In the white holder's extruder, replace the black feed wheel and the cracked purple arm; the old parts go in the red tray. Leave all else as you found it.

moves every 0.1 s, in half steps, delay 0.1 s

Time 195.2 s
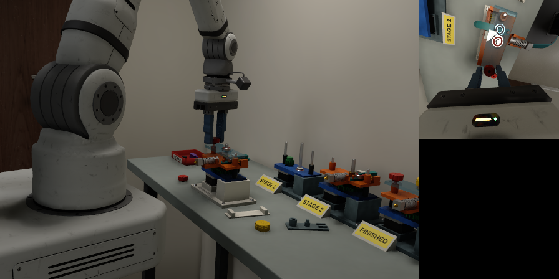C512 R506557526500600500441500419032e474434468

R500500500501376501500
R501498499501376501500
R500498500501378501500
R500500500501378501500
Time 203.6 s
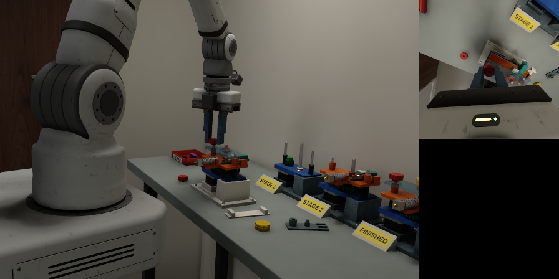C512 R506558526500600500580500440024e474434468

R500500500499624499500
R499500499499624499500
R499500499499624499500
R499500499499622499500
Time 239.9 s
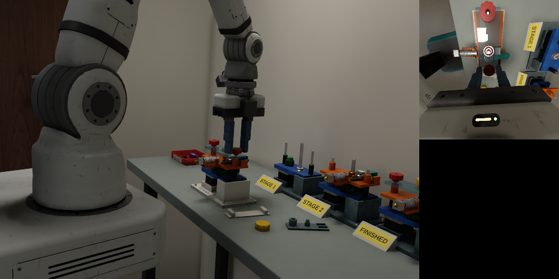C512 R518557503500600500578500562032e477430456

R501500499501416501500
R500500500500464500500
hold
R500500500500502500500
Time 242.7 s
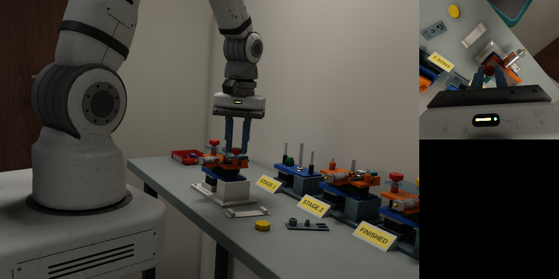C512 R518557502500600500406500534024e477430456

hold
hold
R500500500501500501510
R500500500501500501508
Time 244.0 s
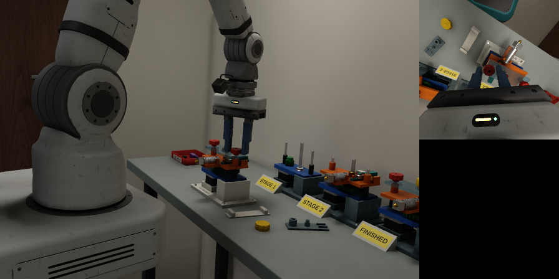C512 R518558502500600501412500548032e477430456

R500500500500384500500
R500500500500378500500
R500500500501376501500
R500498500501376501500
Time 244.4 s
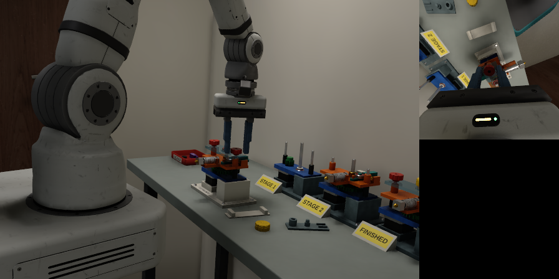C512 R518558502500600500403500477032e477430456

R500498500500376500500
R500500500501378499500
R500500500501378501500
R500500500501376501500
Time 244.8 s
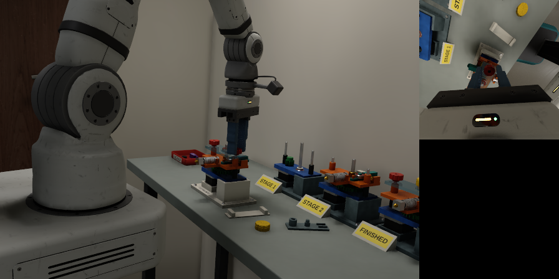C512 R518558503500600500457501410032e477430456

R500500500500376500500
R500500500500376500500
R500500500500376500500
R500500500501378501500
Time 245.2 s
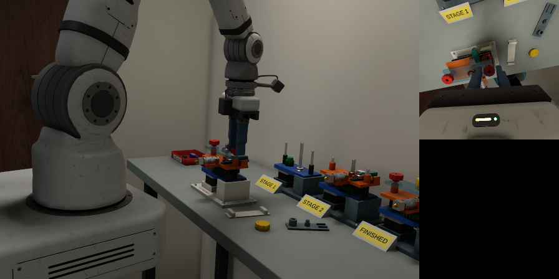C512 R518558503500600500544500410032e477430456

R499500499501378501500
R500498500500376500500
R500498500501376499500
R500500500501376499500
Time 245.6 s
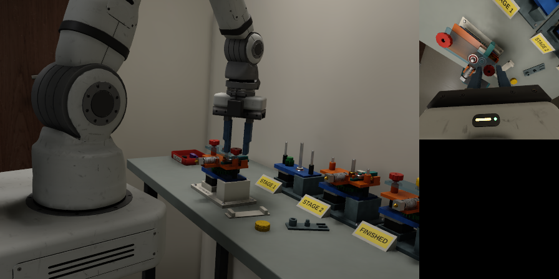C512 R518558502500600500598500478032e477430456

R500500500501378501500
R500500500500378500500
R500500500500376500500
R499500499500378500468
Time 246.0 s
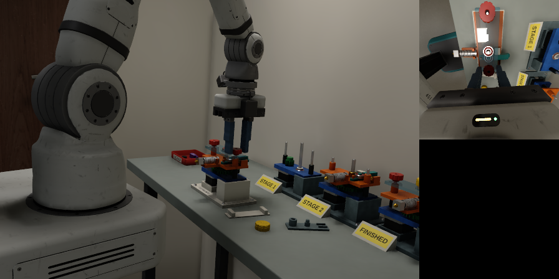C512 R518558503500600500578500562032e477430456

R500500500501416501500
hold
R500498500500494500500
R500498500500502500500
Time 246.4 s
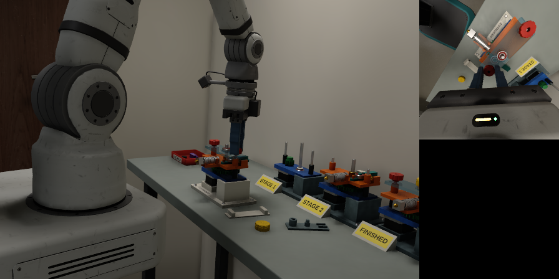C512 R518558502500600500530500595025e477430456

R500500500500540500500
R500500500499588499500
R500500500499616499500
R500500500499622499500
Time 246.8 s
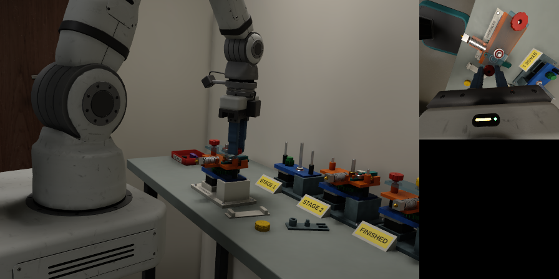C512 R518558502500600500556500583025e477430456

R500500500499624499500
R500500500499624499500
R500500500499624501500
R500500500499622501500
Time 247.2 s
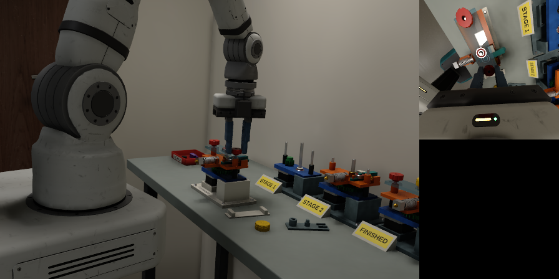C512 R518558503500600501600500508025e477430456

R500500500499622499500
R500500500499624499500
R500500500499624501500
R500500500499624501500
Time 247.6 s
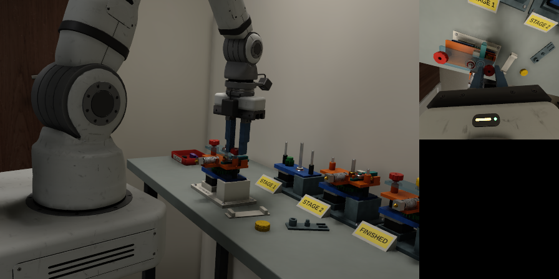C512 R518558503500600501569500427025e477430456

R500500500499624499500
R500500500499624499500
R500500500500624500500
R500500500499624501500
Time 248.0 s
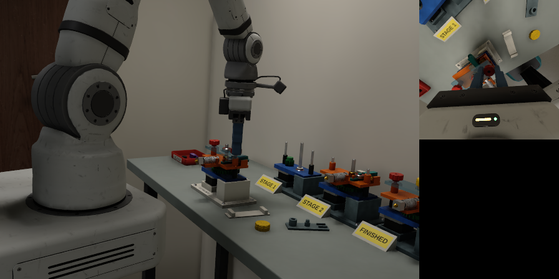C512 R518558503500600501486501401025e477430456

R500500500499622501500
R500500500500622500500
R500500500500624500500
R500500500500624500500
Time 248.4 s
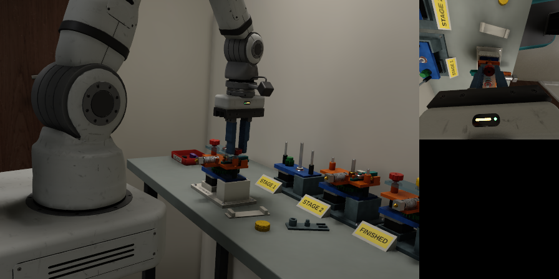C512 R518558502500600500414500449025e477430456

R500500500500624500500
R500500500500620500500
R500500500500584500500
R500500500500536500500
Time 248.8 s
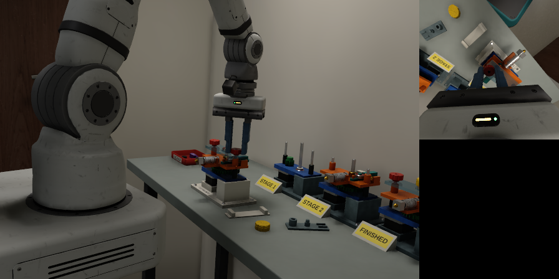C512 R518558502500600500406500534025e477430456

hold
hold
R500500500501500501510
R500500500501500501507
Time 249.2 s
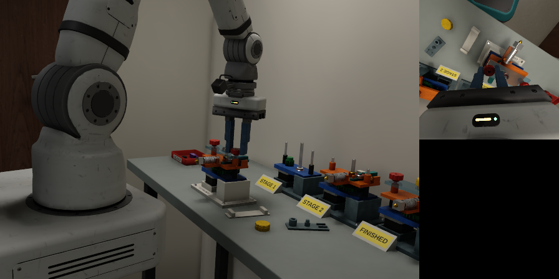C512 R518558502501600500413500549025e477430456

hold
hold
R500500500500496500500
R500500500500462500500
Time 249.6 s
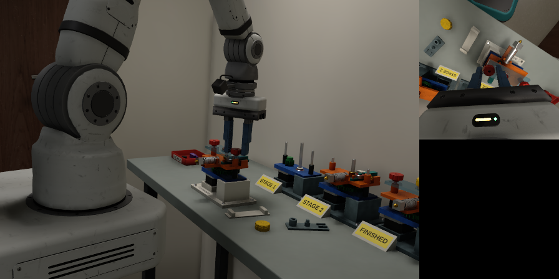C512 R518558502500600501413500549032e477430456

R500500500500418500500
R500500500500392500500
R500498500500386500500
R499498501501386501500
